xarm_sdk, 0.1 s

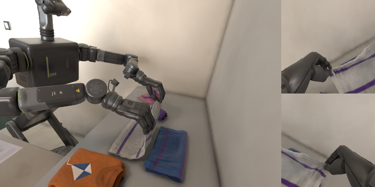R 682 -101 974, 40 28 -87, 88 15 45, 0, tips 14 38 126, 17 52 126, 4 50 126, -13 47 122, -28 49 110. L 633 144 965, 47 -10 -88, -88 -14 -45, 0, tips 14 -46 122, 21 -58 126, 4 -51 124, -13 -51 122, -27 -52 109. Base. Camera 842 -541 1304, -38 83 -40, 89 45 9
right.set_servo_cartesian([681.8, -100.5, 974.0, 152.7, -10.6, 104.9])
right.set_gripper_position(0)
right.move_thumb(14.2, 37.9, 125.6)
right.move_index(16.7, 51.9, 125.8)
right.move_middle(3.8, 50.5, 126.0)
right.move_ring(-12.6, 46.6, 121.9)
right.move_little(-28.1, 49.3, 109.6)
left.set_servo_cartesian([632.8, 144.0, 965.1, -152.9, -8.7, -85.3])
left.set_gripper_position(0)
left.move_thumb(14.4, -45.9, 121.7)
left.move_index(21.4, -58.5, 125.7)
left.move_middle(3.9, -50.9, 123.6)
left.move_ring(-12.6, -50.9, 121.9)
left.move_little(-27.5, -52.4, 109.1)
base.move(0.0, 0.0, 0.0)

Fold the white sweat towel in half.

right.set_servo_cartesian([694.9, -97.8, 964.8, 151.8, -10.6, 105.1])
right.move_thumb(17.8, 66.9, 113.3)
right.move_index(19.8, 35.1, 118.7)
right.move_middle(4.5, 42.4, 121.6)
right.move_ring(-12.6, 47.0, 121.7)
right.move_little(-28.0, 49.8, 109.6)
left.set_servo_cartesian([645.2, 145.3, 955.9, -152.1, -9.1, -85.4])
left.move_thumb(17.1, -60.8, 114.8)
left.move_index(20.0, -45.2, 120.5)
left.move_middle(4.2, -49.9, 122.0)
left.move_ring(-12.6, -50.8, 121.9)
base.move(-0.1, 0.0, 0.0)
